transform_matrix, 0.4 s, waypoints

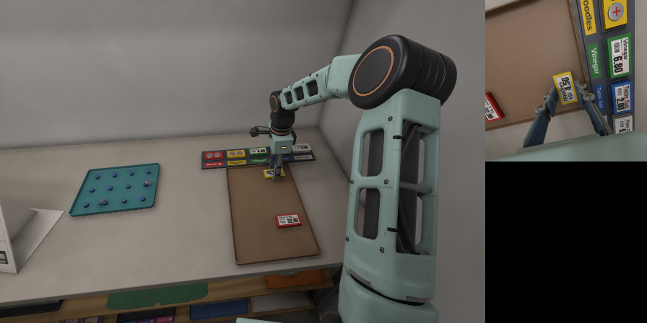R 581 86 28, 0 0 -100, 97 23 0, 39. Base. Camera 1 143 639, 71 7 -70, 10 -99 0
matrix: -0.231 0.973 0.000 0.581 0.973 0.231 0.001 0.086 0.001 0.001 -1.000 0.028; gripper: 0.039
base: 0.000 0.000 0.000

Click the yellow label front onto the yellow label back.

matrix: 0.039 0.999 0.002 0.586 0.999 -0.039 0.000 0.095 0.000 0.002 -1.000 0.064; gripper: 0.030
